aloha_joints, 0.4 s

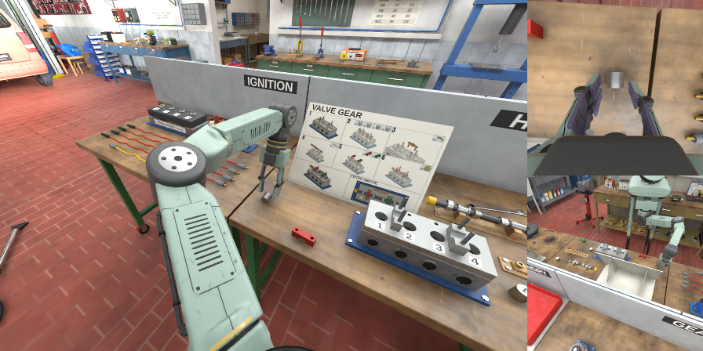R joints -54 107 97 77 68 105 -12, 732 169 44, -30 5 -95, 17 99 0, 45. Torso joints 562. Base. Head 18 38. Camera 238 27 504, 75 24 -62, 31 -95 0
[-0.934, 1.872, 1.696, 1.336, 1.185, 1.831, -0.209, 0.38, 0.562, 0.000, 0.000, 0.000, 0.315, 0.663]

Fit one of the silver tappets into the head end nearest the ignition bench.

[-0.950, 1.856, 1.706, 1.367, 1.196, 1.806, -0.220, 0.38, 0.562, 0.000, 0.000, 0.000, 0.315, 0.663]
